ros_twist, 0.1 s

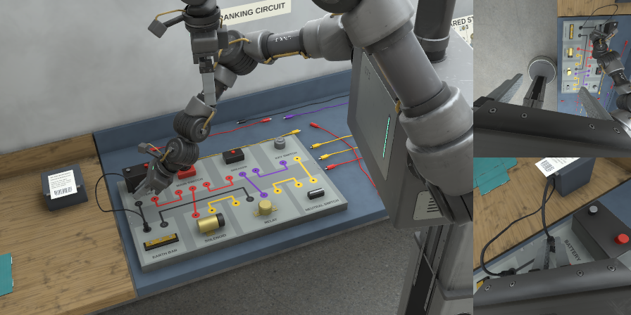R 688 -355 76, 71 -6 -70, -9 -100 -1, 13. L 449 -81 590, 0 0 -100, 0 -100 0, 110. Base. Camera 453 837 1135, -4 -78 -63, -99 10 -5

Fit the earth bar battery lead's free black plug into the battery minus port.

right_twist: {linear: {x: 0.000, y: 0.000, z: 0.000}, angular: {x: 0.00, y: 0.00, z: 0.00}}
right_gripper: {position: 0.000}
left_twist: {linear: {x: 0.000, y: 0.000, z: 0.000}, angular: {x: 0.00, y: 0.00, z: 0.00}}
left_gripper: {position: 0.110}
cmd_vel: {linear: {x: 0.000, y: 0.000}, angular: {z: 0.00}}
